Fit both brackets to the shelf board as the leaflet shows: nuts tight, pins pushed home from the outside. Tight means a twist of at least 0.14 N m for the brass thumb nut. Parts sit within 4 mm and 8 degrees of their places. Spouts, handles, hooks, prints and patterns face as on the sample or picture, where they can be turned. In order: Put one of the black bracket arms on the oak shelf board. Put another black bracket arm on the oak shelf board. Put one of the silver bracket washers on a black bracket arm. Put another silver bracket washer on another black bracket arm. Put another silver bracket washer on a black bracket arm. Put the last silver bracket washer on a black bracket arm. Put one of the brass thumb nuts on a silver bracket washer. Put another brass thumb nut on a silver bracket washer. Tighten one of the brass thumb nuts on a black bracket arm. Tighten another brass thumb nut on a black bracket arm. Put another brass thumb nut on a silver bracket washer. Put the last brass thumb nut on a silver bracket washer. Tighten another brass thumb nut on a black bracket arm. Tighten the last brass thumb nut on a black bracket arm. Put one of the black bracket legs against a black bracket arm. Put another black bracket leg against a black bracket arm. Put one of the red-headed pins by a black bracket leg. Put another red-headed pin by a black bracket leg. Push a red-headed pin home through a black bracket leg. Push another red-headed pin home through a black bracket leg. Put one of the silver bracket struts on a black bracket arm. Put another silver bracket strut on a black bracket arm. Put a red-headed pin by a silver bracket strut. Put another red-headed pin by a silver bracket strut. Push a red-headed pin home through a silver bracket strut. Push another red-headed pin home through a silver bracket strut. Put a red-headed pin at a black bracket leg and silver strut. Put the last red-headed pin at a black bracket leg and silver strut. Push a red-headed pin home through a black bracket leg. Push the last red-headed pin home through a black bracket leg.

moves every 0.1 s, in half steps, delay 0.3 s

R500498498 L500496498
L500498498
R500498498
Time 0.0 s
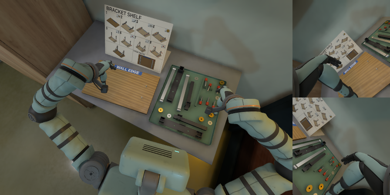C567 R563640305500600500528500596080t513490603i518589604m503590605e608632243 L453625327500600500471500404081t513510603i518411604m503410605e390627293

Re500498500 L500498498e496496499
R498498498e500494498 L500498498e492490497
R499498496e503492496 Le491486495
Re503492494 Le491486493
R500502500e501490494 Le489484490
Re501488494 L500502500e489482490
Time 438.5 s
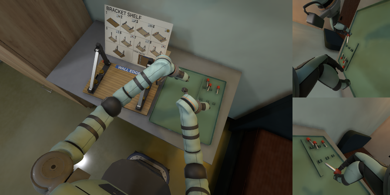C567 R562684313503598521600498495004t513528604i513550605m506538552e544670236 L540672351515590541407500535015t513480604i513441605m505464563e455646303

B526444499
B524448499
B521454499
B518462499
B514472499
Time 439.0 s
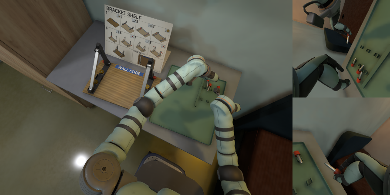C567 R597684311503598521600498494004t513528604i513550605m506538552e578670234 L576672349515590541407499536015t513480604i513441605m505464563e489647302

B509482499
B504492500
hold
hold
hold
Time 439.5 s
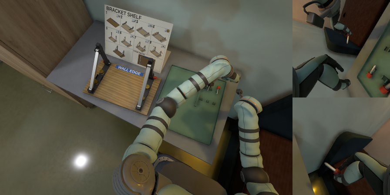C567 R619684310503598521600499494004t513528604i513550605m506538552e598670233 L598672348515590541407499536015t513480604i513441605m505464563e510647301

hold
hold
hold
hold
hold
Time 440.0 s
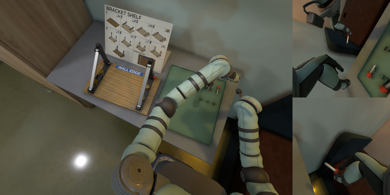C567 R618683310503598521600498494004t513528604i513550605m506538552e599670233 L597672348516590541407500536015t513480604i513441605m505464563e511647301

L496522499
L498550502
L497562504
L497558504
L496546499500500498500
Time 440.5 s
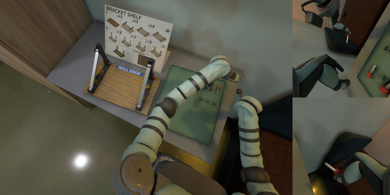C567 R618683310503598521600498494004t513528604i513550605m506538552e599670233 L597674348516590541407500536015t513480604i513441605m505464563e511647300

L496528497
L498512498
L498504498
hold
hold
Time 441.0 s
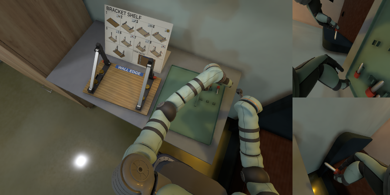C567 R618684310503598521600498494004t513528604i513550605m506538552e599670233 L596689349516590541407500536015t513480604i513441605m505464563e511652297

hold
hold
L498496498
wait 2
L496516497493506505500
L496536499487510508500
L498538498489508504500
L499532496
